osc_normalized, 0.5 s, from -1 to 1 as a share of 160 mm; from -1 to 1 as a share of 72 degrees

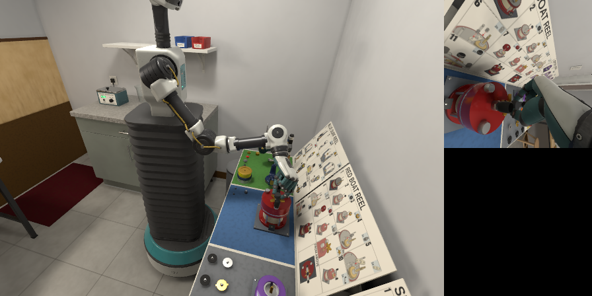R 514 -408 169, -35 -35 -87, 71 -70 0, 8, tips 14 30 124, 17 62 125, 6 44 63, -10 42 56, -22 41 51. Base. Camera 334 -1015 712, -6 86 -51, 100 8 2

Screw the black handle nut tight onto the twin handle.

[-0.003, -0.001, 0.002, 0.000, 0.000, 0.000, 0.48, -0.043, -0.305, 0.080, -0.020, 0.268, 0.079, 0.000, -0.005, 0.022, 0.002, -0.003, 0.018, -0.003, 0.000, 0.013, 0.000, 0.000, 0.000]
